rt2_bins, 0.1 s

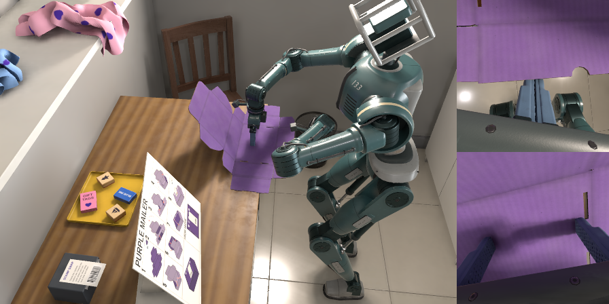R 463 -71 835, 1 0 -100, -4 -100 0, 105. L 292 38 829, 42 -14 -90, -32 -95 -1, 0. Base. Camera 374 1310 2009, 11 -73 -68, -99 -12 -2

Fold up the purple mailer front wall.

0 128 128 128 128 128 128 12 137 127 138 128 127 134 243 128 128 128
